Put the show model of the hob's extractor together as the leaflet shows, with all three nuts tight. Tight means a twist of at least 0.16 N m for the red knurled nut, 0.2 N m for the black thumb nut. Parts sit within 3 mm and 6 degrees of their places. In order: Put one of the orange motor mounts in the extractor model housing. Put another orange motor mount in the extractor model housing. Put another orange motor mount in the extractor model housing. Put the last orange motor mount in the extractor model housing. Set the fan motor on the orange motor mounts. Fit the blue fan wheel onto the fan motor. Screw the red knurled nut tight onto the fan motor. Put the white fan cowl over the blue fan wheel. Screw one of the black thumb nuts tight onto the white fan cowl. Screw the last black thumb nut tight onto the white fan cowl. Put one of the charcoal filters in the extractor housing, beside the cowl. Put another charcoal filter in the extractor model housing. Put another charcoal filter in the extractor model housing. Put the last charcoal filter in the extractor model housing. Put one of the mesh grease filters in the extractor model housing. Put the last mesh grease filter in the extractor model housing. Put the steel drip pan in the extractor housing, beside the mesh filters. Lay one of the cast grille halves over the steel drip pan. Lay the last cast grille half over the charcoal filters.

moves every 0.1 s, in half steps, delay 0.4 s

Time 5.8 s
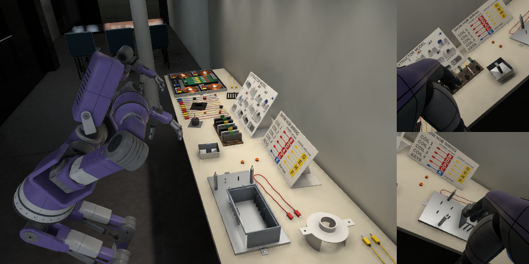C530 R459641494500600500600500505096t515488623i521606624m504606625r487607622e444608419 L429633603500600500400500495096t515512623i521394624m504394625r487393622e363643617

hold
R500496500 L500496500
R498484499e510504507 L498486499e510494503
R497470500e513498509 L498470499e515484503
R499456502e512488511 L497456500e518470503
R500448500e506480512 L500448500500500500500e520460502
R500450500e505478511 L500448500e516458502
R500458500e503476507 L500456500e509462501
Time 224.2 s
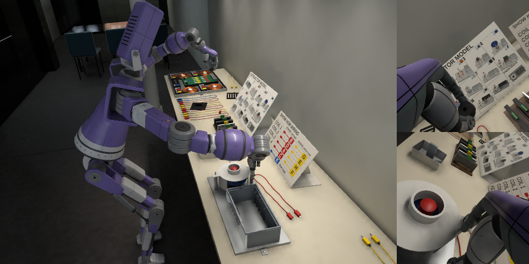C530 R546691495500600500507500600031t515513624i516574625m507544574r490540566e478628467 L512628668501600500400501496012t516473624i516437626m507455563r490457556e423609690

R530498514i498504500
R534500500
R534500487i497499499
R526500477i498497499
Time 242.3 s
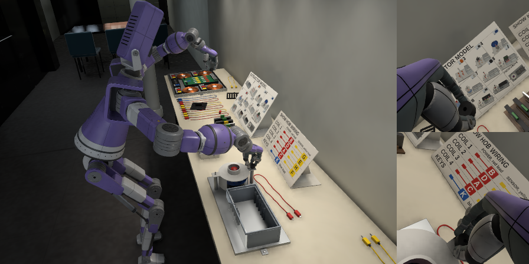C530 R548691507500600500576500565016t514532624i524559624m507567625r490543556e468623458 L512628668501600500400501496012t517473624i516437626m507455563r490457556e422609690

R503500500500522500500
R503500500500528500500
R503500500500530500500t508527489m499484493
R503500500500530500500
R503500500500530500500
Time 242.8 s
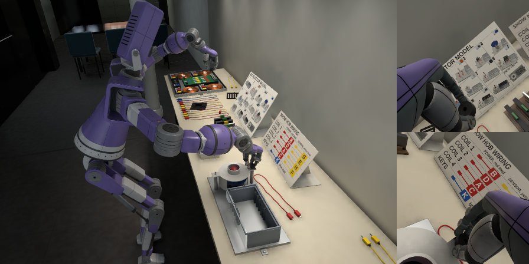C530 R548691508500600500576500565016t515532624i524559624m507566625r490543556e468623458 L512628668501600500400501496012t517473624i516437626m507455563r490457556e423609690

R501500498500520500500
Rt502523491m498483493
Rt496515494i499494498m498481492
Rt494509496i499493498m499486495
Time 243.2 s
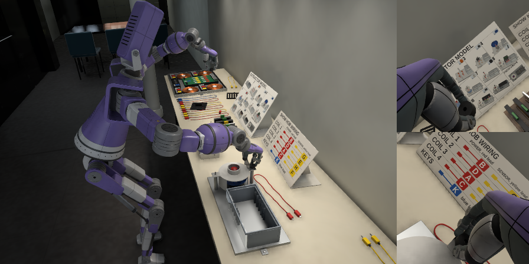C530 R548691508500600501588500547015t515532624i524558624m507567625r490543556e467623457 L512628668501600500400501496012t517473624i516437626m507455563r490457556e422609690

R498500499500500500500i499491497
Rt495510495i498490496m500486494
Ri498489496
Rm499486494
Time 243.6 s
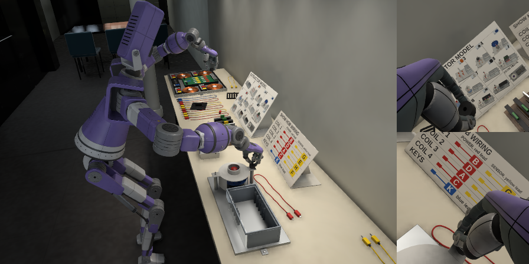C530 R549691509500600501591499543000t524549618i523556623m506563624r490543556e467623457 L512628668501600500400501496012t517473624i516437626m507455563r490457556e422609690

hold
Rt495504499i499492497m500491496r500499502
Rt493488504i500504500m501501499r500498506
Rt492474505i501514500m501510500r500498506
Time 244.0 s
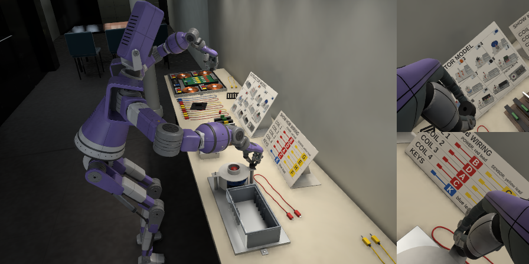C530 R549691510500600502590499543000t523550618i523557625m506561625r490543556e468623457 L512628668501600500400501496012t517473624i516437626m507455563r490457556e423609690

Rt492471506i501514501m500511501r500499506
Rt491470505i500510501m500509501r500499505
Rt493478501
Rt499495500m500501500
Rt501504500
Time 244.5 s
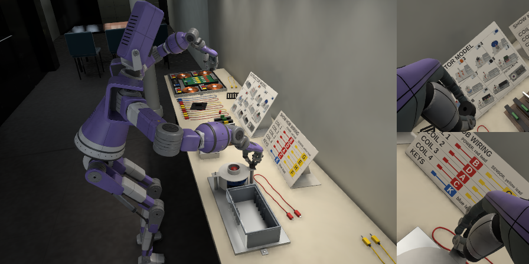C530 R549690510500600502590499543011t522541620i524566625m507567625r490541561e468623457 L512628668501600500400501496012t517473624i516437626m507455563r490457556e422609690

hold
Rt501504500
hold
hold
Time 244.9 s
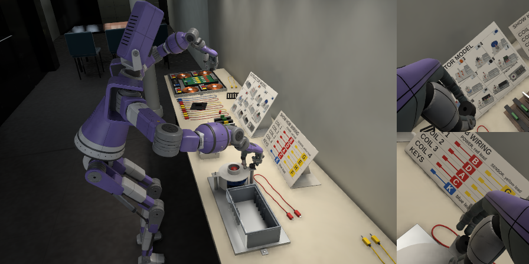C530 R549691509500600501591499542041t514517624i524572626m507573625r490540566e467623457 L512628668501600500400501496012t517473624i516437626m507455563r490457556e423609690

hold
R499500494500496500500
R498500489497490500500
R499500487497482500500
R500498493499476502500
R501498496500474500500
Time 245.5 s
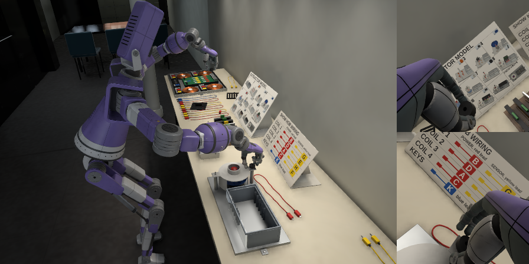C530 R549691509500600501590500543037t515521624i524572626m507573625r490540566e467623457 L512628668501600500400501496012t517473624i516437626m507455563r490457556e422609690

R501500496500476500500
R499500494498482499500
R500500497499486502500
hold
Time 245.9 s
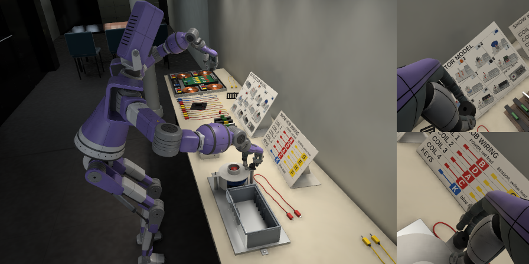C530 R548691507499600500584501554037t515521624i524572626m507573625r490540566e467623457 L512628668501600500400501496012t517473624i516437626m507455563r490457556e422609690

R500500500500498500500
hold
hold
Rt500502500i500496500m500497500
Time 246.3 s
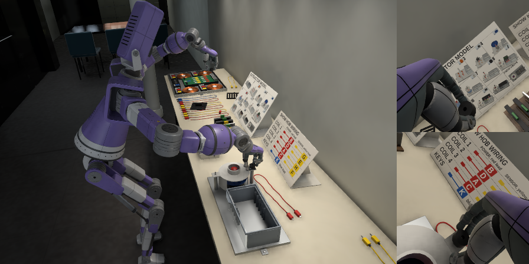C530 R548691506499600499576501565037t515521624i524572626m507573625r490540566e467623457 L512628668501600500400501496012t517473624i516437626m507455563r490457556e422609690

Rt500505500i500493500m500495500
Ri500493500m500495500
Rt500504500i500499499m500500499
Rt500504500m500501499 Lt503483495i501515495
Rt500504500
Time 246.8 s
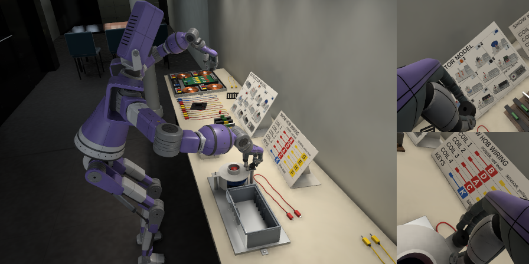C530 R548691506500600499576501565036t515521624i524572626m506572625r490540566e467623457 L512628668501600500400501496012t517473624i516437626m507455563r490457556e422609690

Rt500504500
Rt500504500
Rt500504500i499499500
Rt500503500
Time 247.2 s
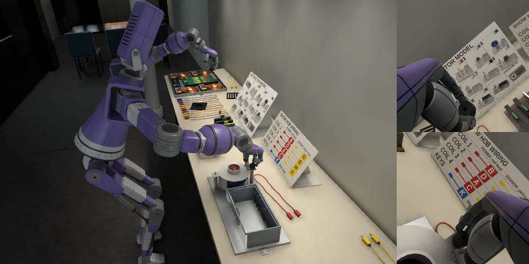C530 R548691506500600499576501565029t515527624i524570626m507571625r490540566e468623457 L512628668501600500400501496012t517473624i516437625m507455563r490457556e422609690

Rt500504500
Rt500504500i500499500
Rt500505498i500496499m500497499 Lt500483495
Rt501514495i499490498m499492498r500500498
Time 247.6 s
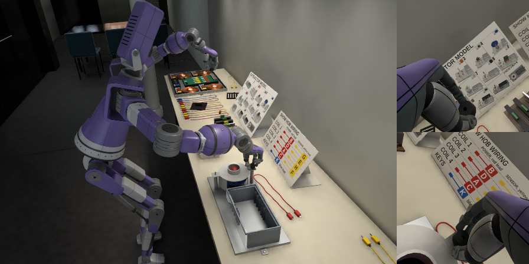C530 R548691506500600499576501565024t515532624i524570626m507571625r490540566e467623457 L512628668501600500400501496012t518473624i515437625m507455563r490457556e422609690

Rt503524490i498485496m499487496r500500497
Rt503525489i498485496m499487496
R500500500500502500500t503526489i498485496m500488496r500500497
R500498500500512500500t502525489r500500497
R502498501500524500500
R502498501500530500500r500500497
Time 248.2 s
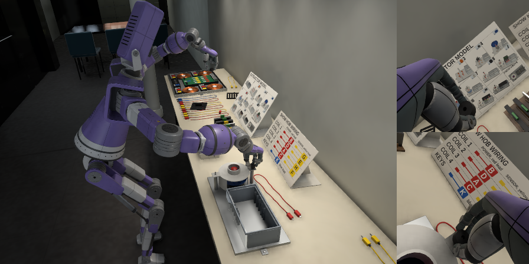C530 R548691506499600499576501565020t515535624i524569625m506569625r490540564e467623457 L512628668501600500400501496012t517473624i515437625m507455563r490457556e422609690

R502498501500530500500
R503500500498532499500r500501497
R503500500498532499500 Lt500483495
R504498498501532498500
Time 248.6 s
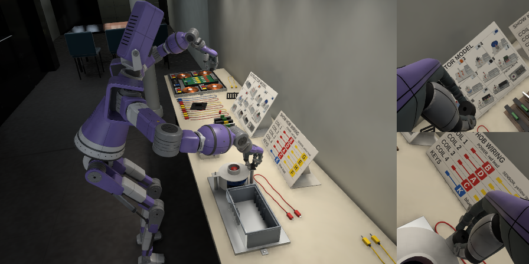C530 R548691506499600499581501558019t515535624i524568625m506569625r490540560e467623457 L512628668501600500400501496012t517473624i515437625m507455563r490457556e422609690

R504498498500532500500t508526489i498488496r499501499
R503498495498532499500
R501500498500492500500t511526489r500502499
hold
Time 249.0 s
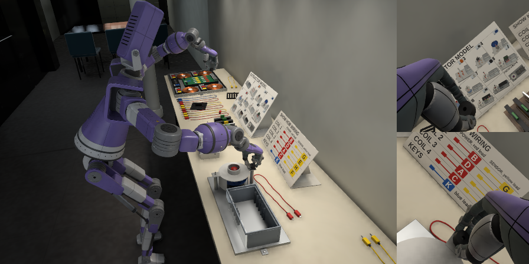C530 R548691506499600499592501539018t511535624i524567625m506569625r490541557e467623457 L512628668501600500400501496012t517473624i515437625m507455563r490457556e422609690

R501500498
hold
Rt511526489
R500500500500504500500
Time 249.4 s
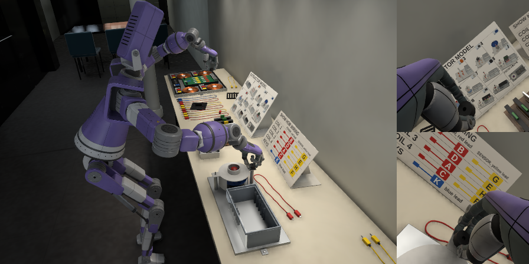C530 R548691507499600499596501527017t510535623i525565625m506569625r490543556e467624457 L512628668501600500400501496012t516473624i515437625m507455563r490457556e422609690

R503500500500514500500
R502500501500524500500
R502500501500530500500t512526488i496488496
R503500500500530500500
R503500500500530500500 Lt500483495i503516494
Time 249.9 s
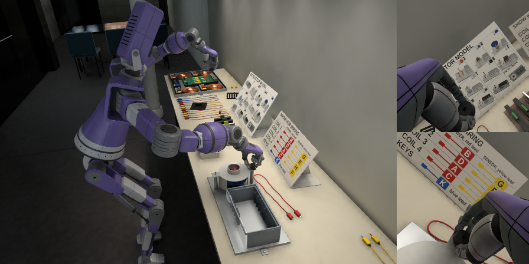C530 R548691506499600500595501532017t512535623i525566625m506569625r490544556e466624456 L512628668501600500400501496012t516473624i515437625m507455563r490457556e423609690

R504500498500528500500t513527488m499488495
hold
R502500497
Rt514527489
